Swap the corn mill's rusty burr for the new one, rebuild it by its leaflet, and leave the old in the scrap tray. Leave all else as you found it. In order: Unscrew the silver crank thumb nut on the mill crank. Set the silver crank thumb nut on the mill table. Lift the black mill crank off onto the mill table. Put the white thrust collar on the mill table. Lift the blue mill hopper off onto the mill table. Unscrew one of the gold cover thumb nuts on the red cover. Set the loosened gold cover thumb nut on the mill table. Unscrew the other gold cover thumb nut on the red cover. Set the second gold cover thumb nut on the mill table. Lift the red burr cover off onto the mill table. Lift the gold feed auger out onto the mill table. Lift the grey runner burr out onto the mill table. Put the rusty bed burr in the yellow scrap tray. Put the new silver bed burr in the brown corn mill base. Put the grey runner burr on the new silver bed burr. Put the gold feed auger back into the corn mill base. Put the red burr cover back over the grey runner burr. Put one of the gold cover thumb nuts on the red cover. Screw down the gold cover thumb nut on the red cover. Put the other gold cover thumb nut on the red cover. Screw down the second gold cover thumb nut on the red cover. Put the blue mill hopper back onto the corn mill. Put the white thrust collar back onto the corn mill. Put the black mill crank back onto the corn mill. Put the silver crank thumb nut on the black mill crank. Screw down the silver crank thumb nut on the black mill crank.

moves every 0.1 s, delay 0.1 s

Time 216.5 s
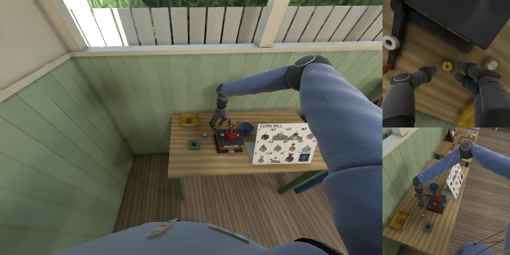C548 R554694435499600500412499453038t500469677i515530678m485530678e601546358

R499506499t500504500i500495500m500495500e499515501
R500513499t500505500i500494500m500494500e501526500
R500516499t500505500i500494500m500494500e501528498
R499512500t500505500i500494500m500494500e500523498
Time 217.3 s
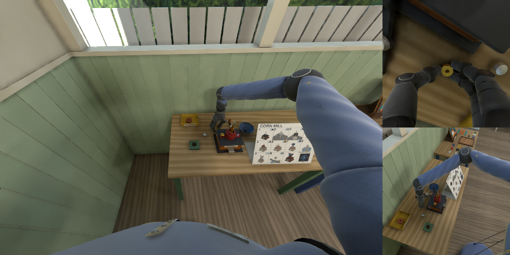C548 R554702435500600500412499453018t500478677i515520679m485519679e603557357

Rt500502499i500497499m500498499
R499500499t500506497i500494497m500495497
Rt500510495i500491496m500492496
R499499499t500509496i500493497m500493497
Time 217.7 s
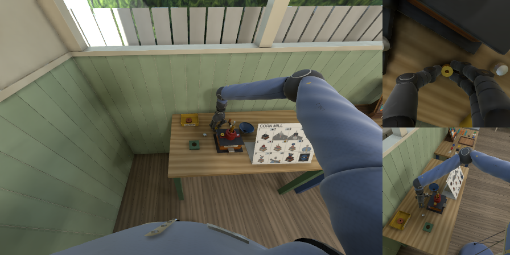C548 R554702436500600500412500453016t500479676i515518678m485518678e603558357

R499497499t500509497i500493498
R499486499t500509497m500493498
R499473499
R500461499500497500500
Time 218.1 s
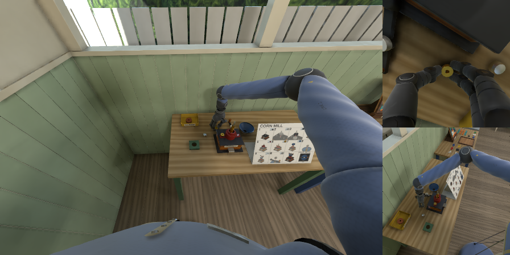C548 R554698435500600500412500453015t500480676i515518678m485517678e603556356

R501455498500493499500
R502447496500485499500e505461498
R504443494500478500500e508455495
R509441490499471500500
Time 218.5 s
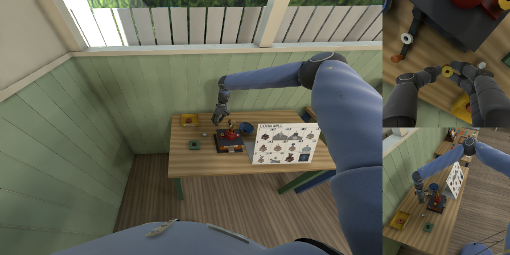C548 R555682434500600501418500443015t500480676i515518678m485517678e608543355

R512442485499466500500
R516444481499464500500e521462484
R520447478499462499500e526466480
R524452474499460499500e526466478
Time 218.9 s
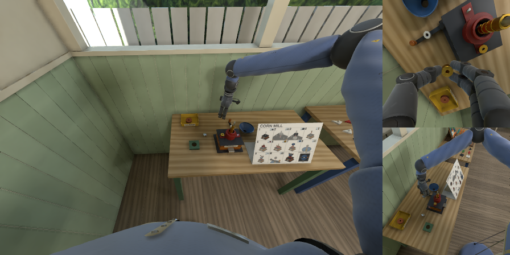C548 R561655428500600501460500408015t500480676i515518678m485517678e617522349

R527455470499459500500e533474474
R530463465499460500500e537480470
R534472462499462500500e537482468
R535489460499465499500e540499469
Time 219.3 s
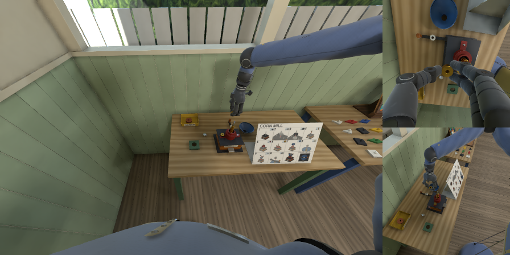C548 R571639416500600501511501401015t500480676i515518678m485517678e632509337

R534507461499468499500e539513473
R525530471499473500500e524518486
R513543484499479500500e512528499
R503546493499488499500e508542506
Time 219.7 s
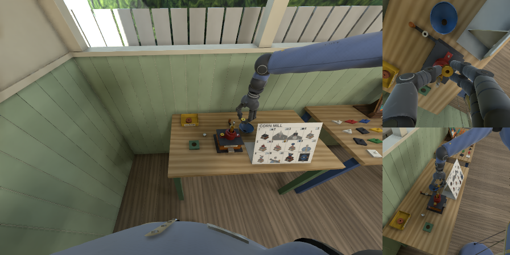C548 R585645401499600501559501419015t500480676i515518678m485517678e647510326

R500543497e504538507
R500539498500500500500
R500536498
R499529498
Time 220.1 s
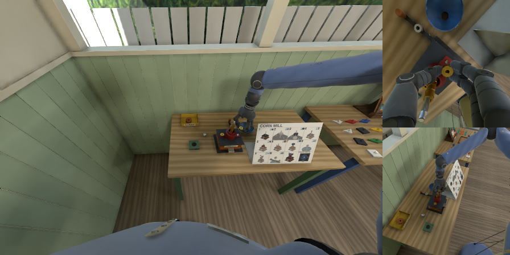C548 R587663400500600499564499423015t500480676i515518678m485517678e648524328

R499522498
R498511499
hold
hold
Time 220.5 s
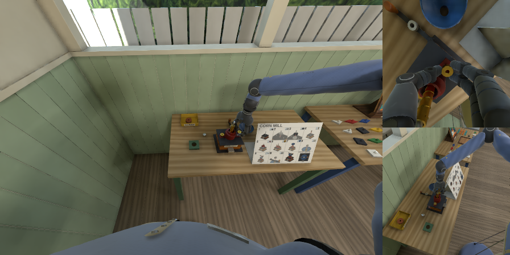C548 R586672400500600499564500423015t500480676i515518678m485517678e647531330

hold
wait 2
R499498500
hold
Rm500492497
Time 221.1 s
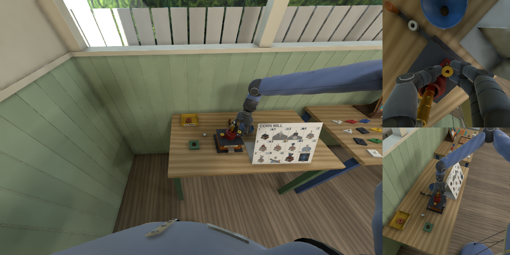C548 R586672400500600500564500423015t500480676i515518678m485517678e647531330

hold
hold
R498501500501500499500
R498503500501500498500
R498503499
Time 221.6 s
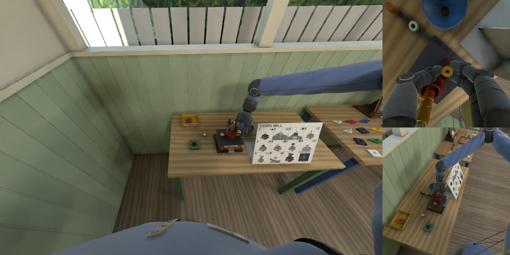C548 R586672400501600500564500423015t500480676i515518678m485517678e647531330

R498502499
R499503499
R499505499
R498505499
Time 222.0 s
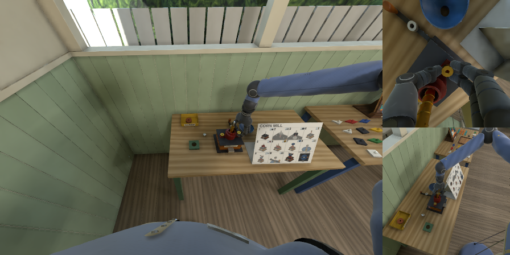C548 R586674400501600500564499423015t500480676i515518678m485517678e646532331

R498505498500502500500
R499505498500515500500e500508501
R499504498500530500500e500511501
R500503499500536500500
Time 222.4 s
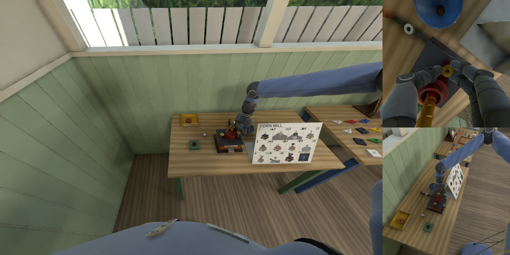C548 R586676400501600500552499414014t500480676i515518678m485517678e646533332

R501499499500535500500
R500496499500522499500
R500494499500508499500
R500493499
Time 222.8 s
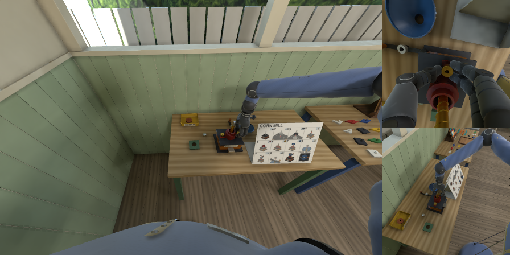C548 R586676400502600499514499401015t500480676i515517678m485517678e647537331

R500494499
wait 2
R499496500500500501500t500505499i500497499m500496499
R499498500501500502500t500501500i500501500m500501500
R500498499501495502500t500499500i500502500m500502500
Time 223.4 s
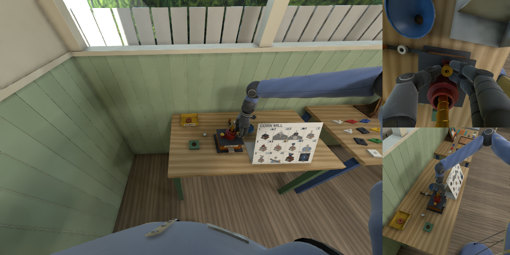C548 R586676400501600499513499401015t500479676i515517678m485517678e648537330

R501499499500491501500t500497500i500503500m500503500
R505500500500488500500t500496500i500504500m500503500
R510500503500488499500t500494500i500507500m500508500
R518500505500493499500t500496500i500506500m500508500
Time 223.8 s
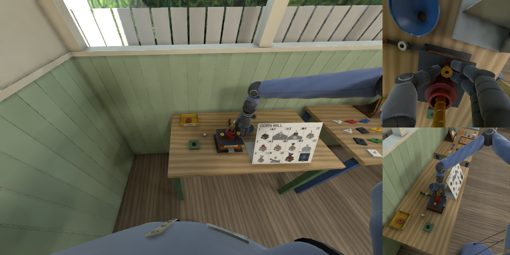C548 R587676400500600500525500403022t500476677i515520678m485521678e649537330

R522499508m500506499
R516499512m500502500e498500502
R505498517m500499500
R491498512501499500500
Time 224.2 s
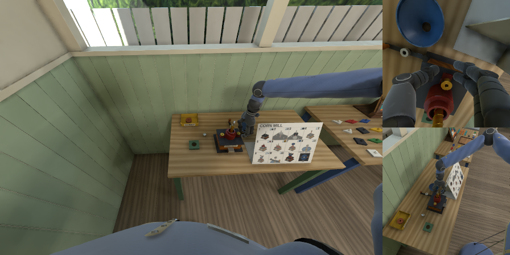C548 R595677404500600499530499405032t500472677i515526678m485528678e650537329

R482498503
R480498495
R478498492
R475498492m500491498
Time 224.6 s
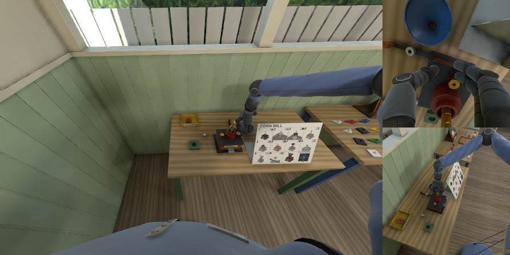C548 R591677406500600500532500405035t500472677i515526678m485534680e647537331

R477498492m500486497
R487499480m500483497
R498499469m500485497e516500486
R509498475i500496499m500496499
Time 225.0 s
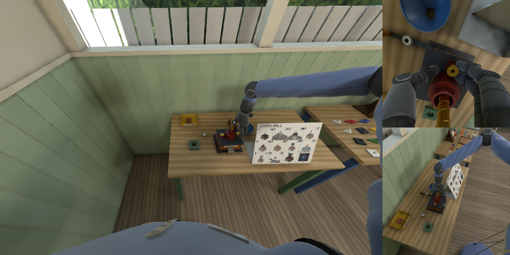C548 R584677403501600500532500405036t500472677i515531679m485530679e646537332

R515498488m500503501
R517499496m500505501
R520499498t500510498
R522500499t500514497
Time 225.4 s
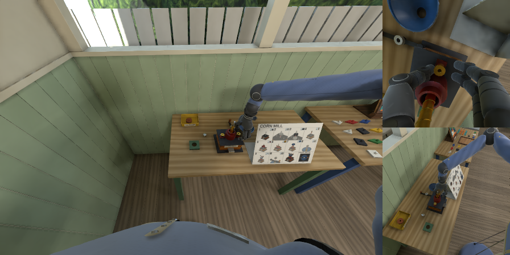C548 R588676396500600501532501405040t500463679i515526678m485524678e652537326

R520499504t500515496m500501500
R509498522t500511497
R497498538t500500501e476503523
R487499529t500496501e475502523
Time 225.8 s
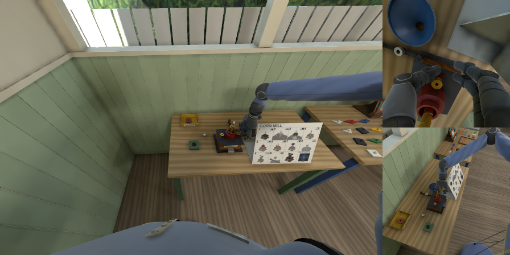C548 R596677400499600500531500405027t500477675i515526678m485526678e653537326

R482499510t500495501
R481498496
R479497490
R474498490m500493499
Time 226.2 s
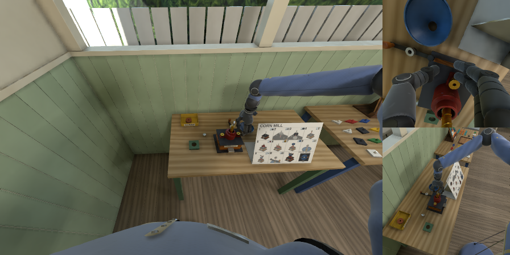C548 R592676406500600500532499405034t500473676i515526678m485533679e647536331

R476499492m500487498
R487499481m500485497
R498498469m500487497
R509499475m500497499
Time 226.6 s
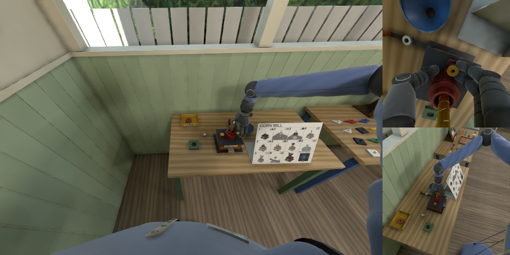C548 R584676401500600500532500405033t500472676i515530679m485527678e646537332

R515498488m500502501
R517499495m500504501e506499494
R520500497t500509499
R522500499t500513498
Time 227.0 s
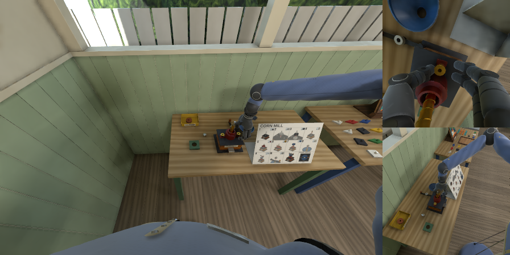C548 R589676396500600501532501405041t500462678i515526678m485525678e652536326

R520499504t500515497
R509498522t500511497
R498498538t500501500
R487499529t500496501
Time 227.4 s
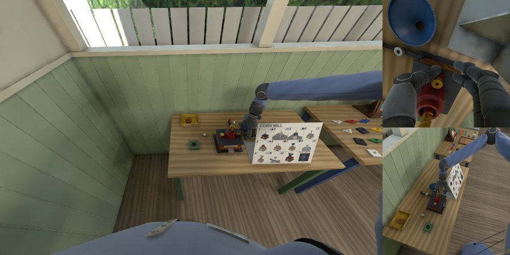C548 R596676398500600500531500405028t500475676i515526678m485526678e653537326

R481499509
R481499495
R479498491
R475498491t500499500m500492499e492502507
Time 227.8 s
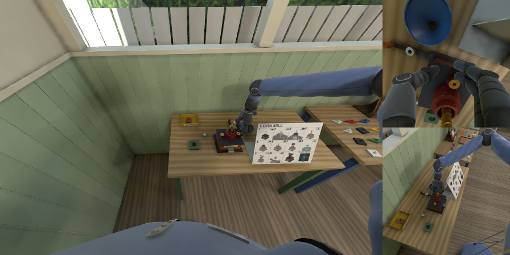C548 R592677407500600500532500405033t500473676i515526678m485531679e647537330

R476499491m500487498e493501506
R486498481m500484497
R498499469m500486496
R509499474m500496499
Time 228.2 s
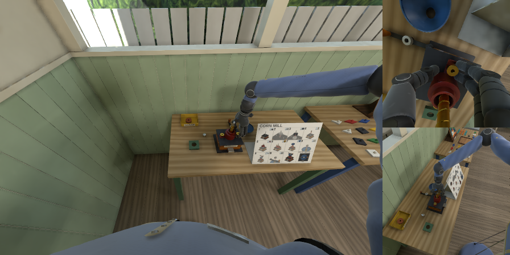C548 R584677401501600500532500405034t500472676i515530679m485527678e646537332

R515498487m500503501
R518499496t500505499
R520500498t500510498
R521500499t500513498m500502500
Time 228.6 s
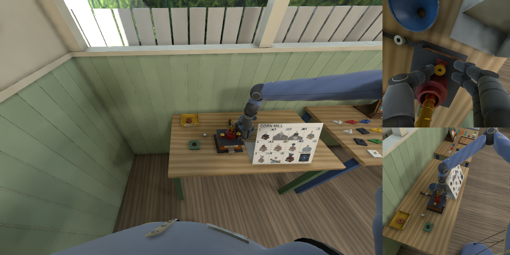C548 R589676396500600501532501405041t500462678i515526678m485525678e652537326

R519499502t500514497
R509498513t500511498e495500505
R497498522t500501500e486501514
R493499517t500496501e488502512
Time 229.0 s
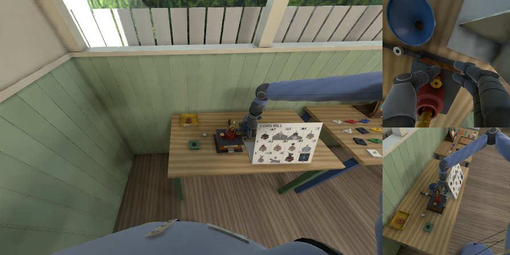C548 R596677398499600500531500405028t500476676i515526678m485527678e653537325

R496499506
hold
hold
hold
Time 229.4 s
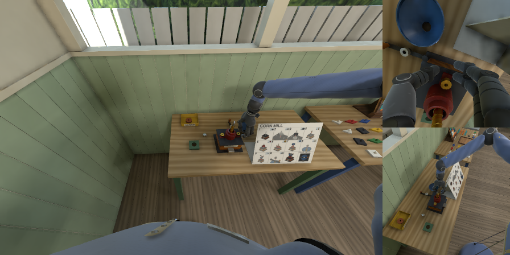C548 R595677402500600500531500405031t500473677i515526678m485527678e651537327

hold
R499498508
R498498515500501500500
R491498512
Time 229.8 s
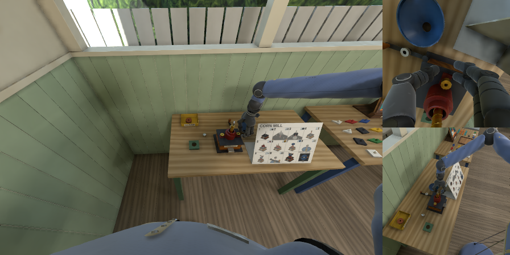C548 R595677403500600500531500405031t500473677i515526678m485527678e650537328

R484499503
R481498495
R477498491m500497500
R474499492m500491499
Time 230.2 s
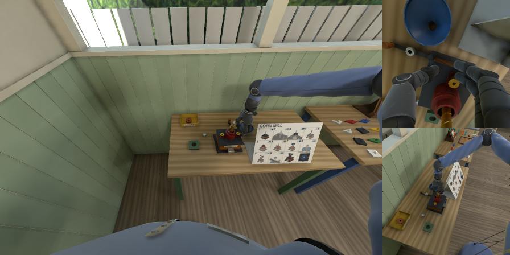C548 R591676406500600500531500405035t500472677i515526678m485535679e647537331

R477499492m500485498
R488498481m500483497e506500495
R497498469m500486497e516498486
R508498474i500495499m500497499
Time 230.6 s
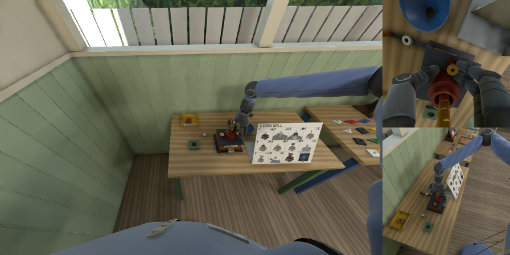C548 R584676401500600500531500405033t500472677i515531679m485526678e646537332

R515499488i500499500m500503501
R518500496m500505501
R520500498t500509498
R522500498t500513497
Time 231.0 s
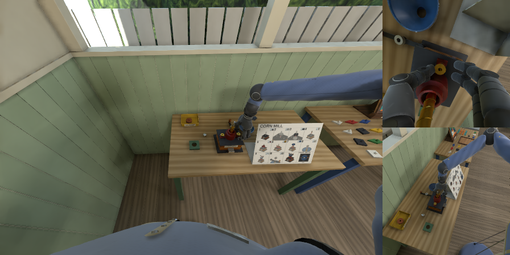C548 R588676396500600501531501405040t500463678i515527678m485524678e652537326

R520500503t500514497m500501500
R510499521t500512497
R498498537t500501500
R487499529t500496501e475502523
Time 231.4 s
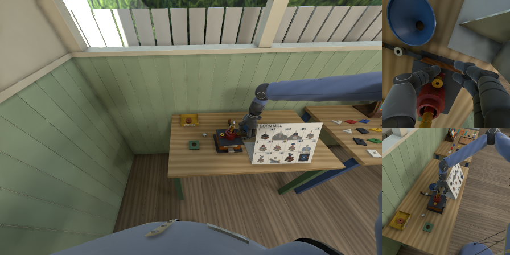C548 R595677400499600500530500405027t500476675i515527678m485526678e653538326

R482499510e484501514
R481497496
R478497491
R475498491m500491498
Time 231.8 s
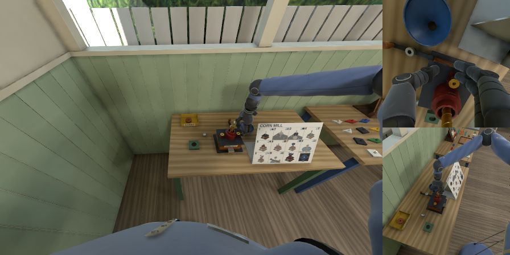C548 R591676406500600499531499405035t500473676i515527678m485535679e647537331

R476498492m500486497
R487498481m500484497
R498499470m500487497
R509499475i500494499m500495499
